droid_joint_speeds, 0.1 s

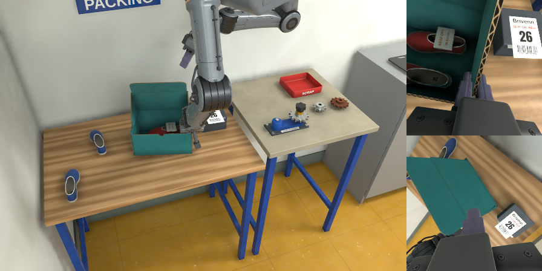R joints 1 18 -64 119 4 -79 43, 277 67 365, 32 31 -89, 37 -91 -19, 0. L joints -33 21 -26 84 -8 -7 -6, 185 133 109, 47 -44 -77, -69 -73 0, 13. Torso joints 765. Base. Camera -623 979 1083, 50 -57 -65, -75 -66 0

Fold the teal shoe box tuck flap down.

[0.00, 0.01, 0.00, 0.00, 0.00, 0.00, 0.00, 1.00, -0.08, -0.46, 0.06, -0.09, 0.49, 0.07, 0.05, 1.00, 0.000, 0.000, 0.000, 0.00]
